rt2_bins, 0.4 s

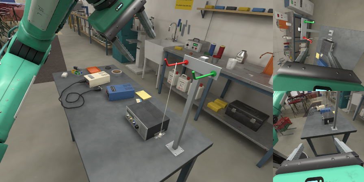R 606 -85 212, -12 90 -42, 99 14 1, 110. L 506 295 490, 67 7 -74, -74 -9 -67, 70. Camera 327 -26 574, 42 75 -51, 89 -45 8

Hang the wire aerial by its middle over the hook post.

1 128 128 128 128 128 128 0 128 128 128 128 128 128 92
